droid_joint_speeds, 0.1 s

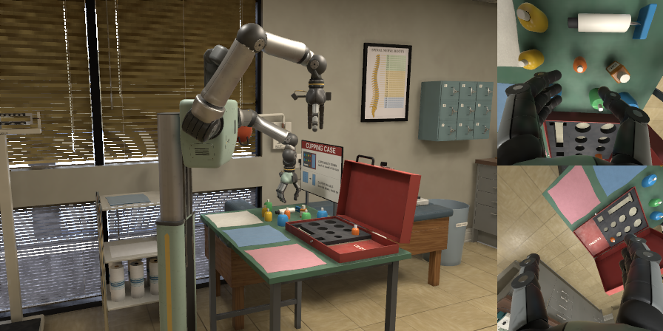R joints 149 11 -121 94 -70 56 77, 482 -50 533, 0 0 -100, 0 100 0, 126, tips 0 -75 145, 23 74 147, 0 74 147, -23 74 147. L joints 100 88 -125 116 -68 -11 -32, 346 474 116, 0 1 -100, 85 53 1, 57, tips 0 38 145, 23 -37 146, 0 -37 147, -23 -37 147. Torso joints 835. Base. Camera 504 -1680 631, -17 97 -15, 99 17 0

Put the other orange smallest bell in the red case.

[0.00, 0.00, 0.00, 0.00, 0.00, 0.00, 0.00, 0.00, 0.000, 0.000, 0.000, 0.000, 0.000, 0.000, 0.000, 0.000, 0.000, 0.000, 0.000, 0.000, -0.05, 0.14, -0.01, -0.01, 0.06, -0.04, -0.16, 0.54, 0.000, 0.000, 0.000, 0.000, 0.000, 0.000, 0.000, 0.000, 0.000, 0.000, 0.000, 0.000, 0.000, 0.000, 0.000, 0.00]
